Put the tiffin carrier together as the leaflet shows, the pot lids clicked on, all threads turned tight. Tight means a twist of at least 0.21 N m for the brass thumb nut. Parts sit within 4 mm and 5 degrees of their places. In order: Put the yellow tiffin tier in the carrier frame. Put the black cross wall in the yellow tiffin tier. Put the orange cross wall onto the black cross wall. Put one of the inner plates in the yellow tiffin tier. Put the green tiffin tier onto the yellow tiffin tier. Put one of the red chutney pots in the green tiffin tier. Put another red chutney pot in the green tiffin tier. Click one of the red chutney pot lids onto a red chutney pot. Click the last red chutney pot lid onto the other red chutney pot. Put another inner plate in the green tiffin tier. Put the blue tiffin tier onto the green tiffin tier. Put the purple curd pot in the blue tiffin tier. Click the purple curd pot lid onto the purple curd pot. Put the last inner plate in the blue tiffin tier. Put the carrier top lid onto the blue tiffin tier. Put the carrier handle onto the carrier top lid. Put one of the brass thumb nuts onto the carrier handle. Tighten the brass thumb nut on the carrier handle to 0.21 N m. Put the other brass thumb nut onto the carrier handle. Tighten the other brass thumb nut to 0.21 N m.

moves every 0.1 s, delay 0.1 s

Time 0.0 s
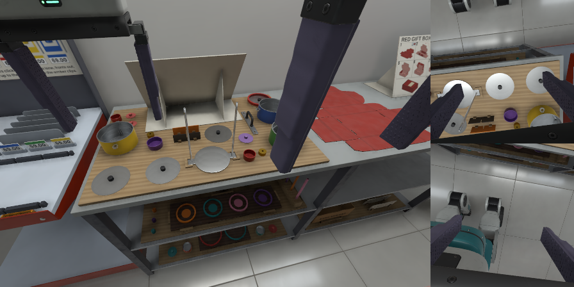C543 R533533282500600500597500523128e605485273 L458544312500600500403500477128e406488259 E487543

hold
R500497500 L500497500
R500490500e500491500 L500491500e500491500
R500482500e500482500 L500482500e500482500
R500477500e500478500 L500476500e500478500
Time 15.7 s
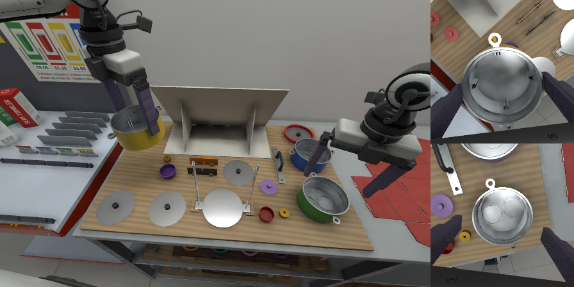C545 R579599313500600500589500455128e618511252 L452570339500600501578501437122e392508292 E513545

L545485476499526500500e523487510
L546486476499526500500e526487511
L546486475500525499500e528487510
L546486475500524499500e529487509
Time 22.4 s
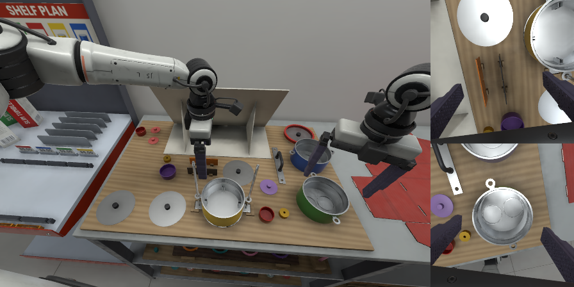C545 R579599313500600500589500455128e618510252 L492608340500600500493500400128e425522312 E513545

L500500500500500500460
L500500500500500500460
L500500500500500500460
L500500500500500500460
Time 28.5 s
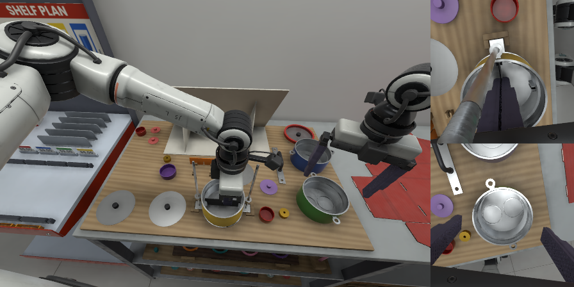C545 R579599313500600500589500455128e618510252 L509620310500600500493500400001e440524314 E513545

hold
L500500500500500500521
hold
hold
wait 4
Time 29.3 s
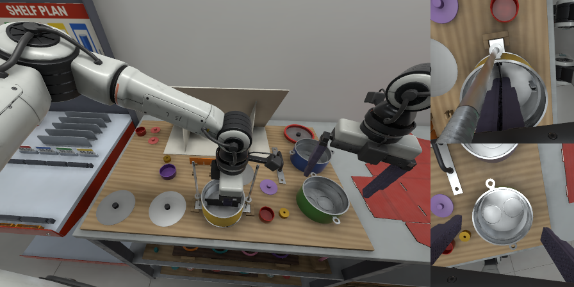C545 R579599313500600500589500455128e618510252 L509620310500600500493500400022e440524314 E513545

hold
L500495500
L500485500e498488498
L498473506
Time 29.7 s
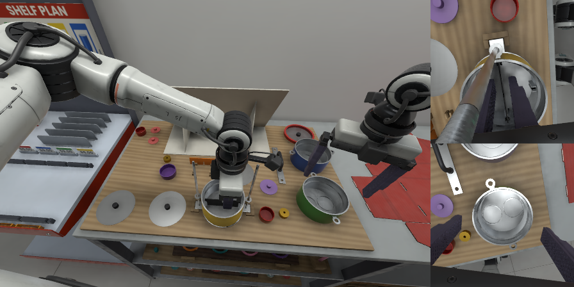C545 R579599313500600500589500455128e618510252 L509619310500600500493500400022e440523314 E513545

L495464515
L491470527
L488486540
L486500548
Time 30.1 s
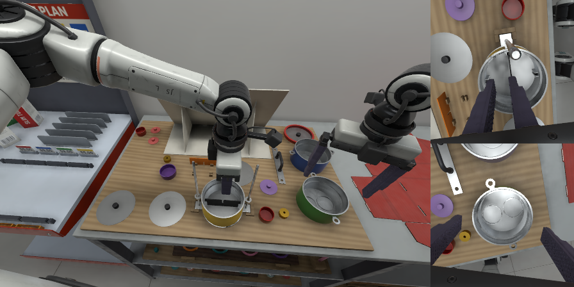C545 R579600313500600500589500455128e618511253 L507606317500600500493500400022e435517313 E513545

L485508549
L485511548
L485512548
L488511541
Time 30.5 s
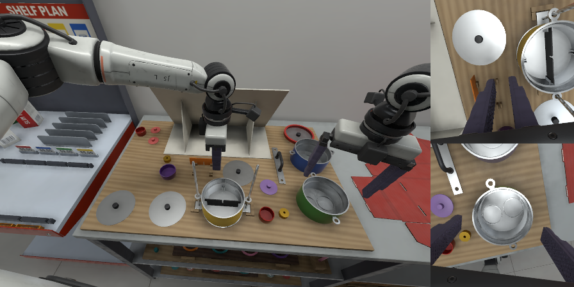C545 R579600313500600500589500455128e618511252 L501608338500600499493499400022e432522314 E513545

L492510529
L495507517
L498504507
hold
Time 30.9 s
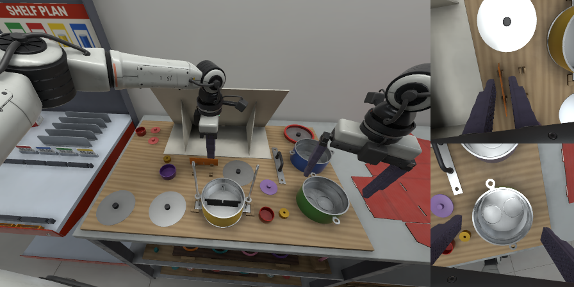C545 R579600313500600500589500455128e618511252 L497613351500600499493499400022e434527315 E513545

hold
hold
L500508500
L501515500
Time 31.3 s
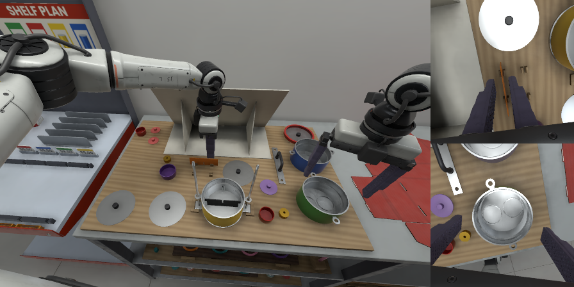C545 R579600313500600500589500455128e618511252 L497613351500600500492500400022e434527315 E513545

L501517499
L500515499
L500513500e502503500
L500511500
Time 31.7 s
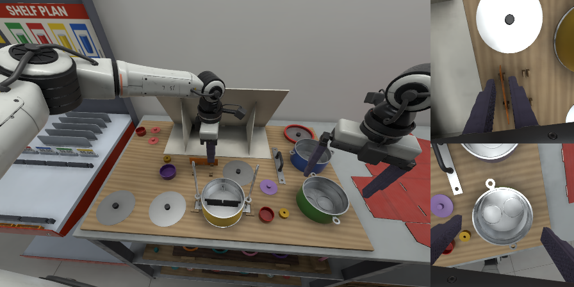C545 R579600313500600500589500455128e618511252 L497619351500600500493500400022e435530315 E513545

L500506500
L500503500
hold
hold
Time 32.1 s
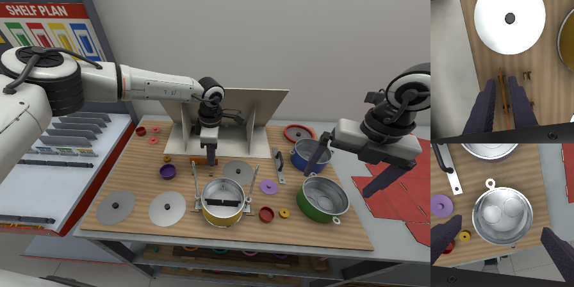C545 R579599313500600500589500455128e618510252 L497622351500600500493500400022e436531315 E513545

L500500500500499500478
hold
hold
hold
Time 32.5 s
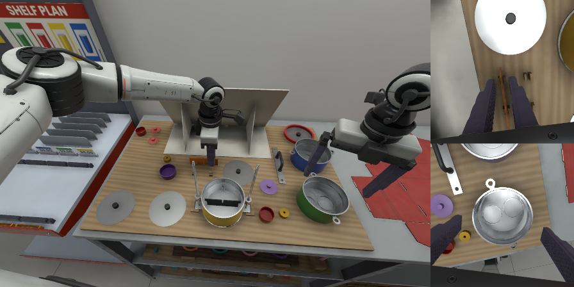C545 R579599313500600500589500455128e618510252 L497623351500600500493500400022e436531315 E513545

hold
hold
L500498500
L500491500
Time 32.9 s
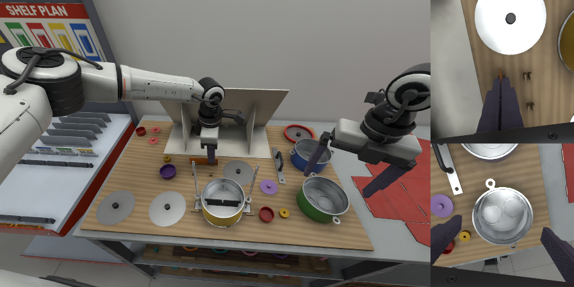C545 R579599313500600500589500455128e618510252 L497623351500600500493500400001e436531315 E513545

L500482500500498500500
L501472497500488500500
L502466493500477500500
L504468488500470500500
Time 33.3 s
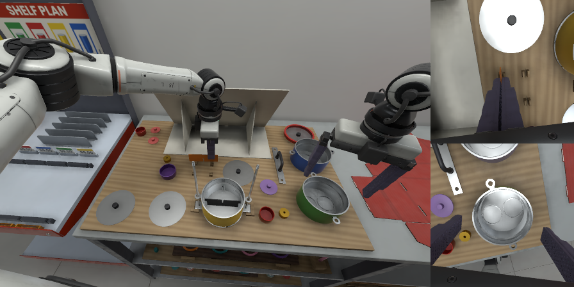C545 R579599313500600500589500455128e618510252 L497615351500600500501500400001e434527315 E513545

L504474483499468500500
L506482479499467500500
L506488477500467500500e500483496
L507493476500467500500
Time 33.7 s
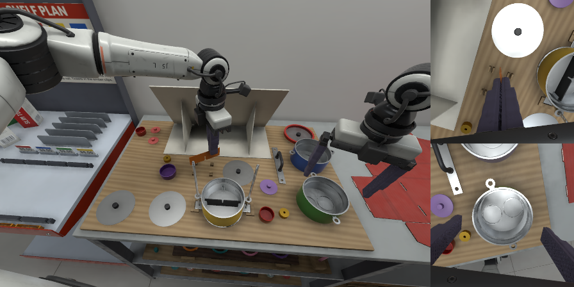C545 R579599313500600500589500455128e618510252 L499604344500600500546500411001e432519313 E513545

L507495475499467500500
L507497473499467500500
L508498472499467500500
L509498470499467500500
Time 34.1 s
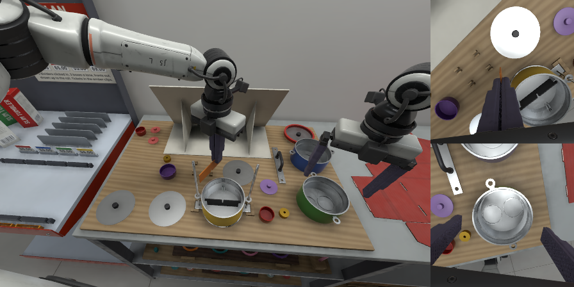C545 R579599313500600500589500455128e618510252 L502601333500600500583500444001e433513311 E513545

L509499469500468501500
L508502474500475500500
L505505481499484500500
L502505490499492500500e505496499
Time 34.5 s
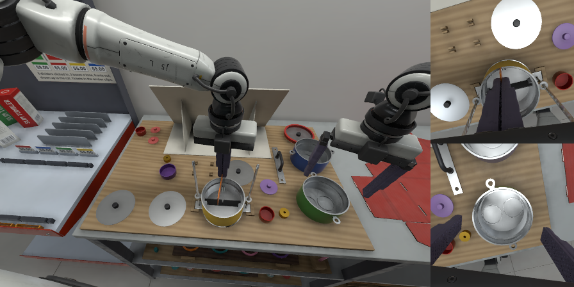C545 R579599313500600500589500455128e618510252 L506601320500600500599500485001e435508310 E513545

hold
hold
hold
L500505500
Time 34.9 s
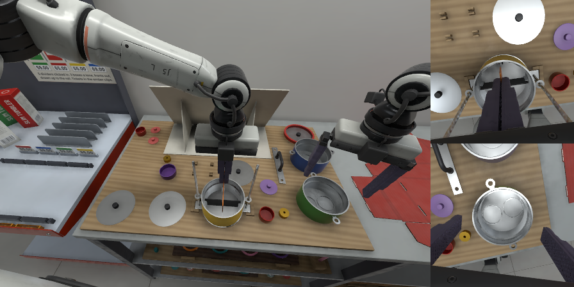C545 R579599313500600500589500455128e618510252 L506602318500600500600500492001e437507310 E513545

L500511500
L500514500
L500514501
L500513501
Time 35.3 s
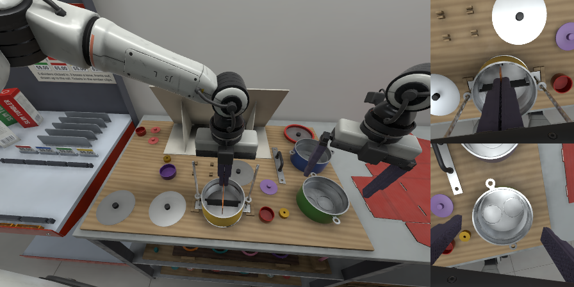C545 R579599313500600500589500455128e618510252 L506606318500600499600500492001e438509310 E513545

L500512500
L500511500
L500510500
L500510499
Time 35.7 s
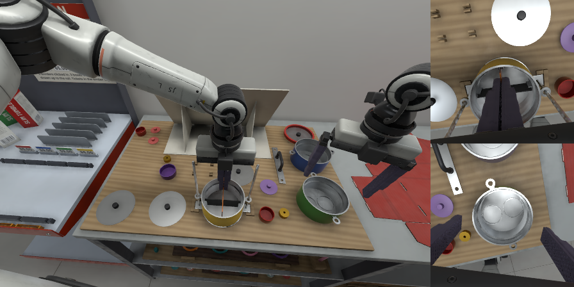C545 R579599313500600500589500455128e618510252 L506612318500600500600500492001e439512312 E513545

L500511499
L500511500
L500511501
L500511500
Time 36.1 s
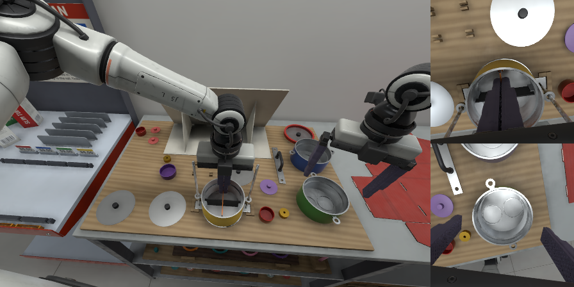C545 R579599313500600500589500455128e618510252 L506617318500600500600500492001e440515312 E513545

L500509500
L500505500
L500502500
hold
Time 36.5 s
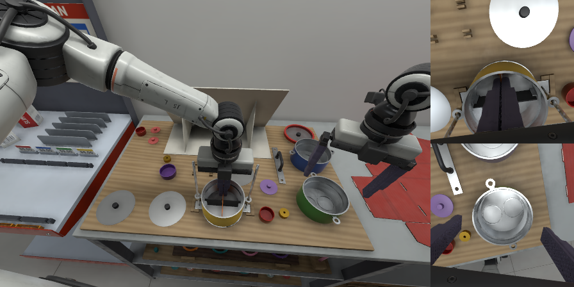C545 R579599313500600500589500455128e618510252 L506620318500600500600500492001e440517313 E513545

hold
L500500500500500500515
hold
hold
hold
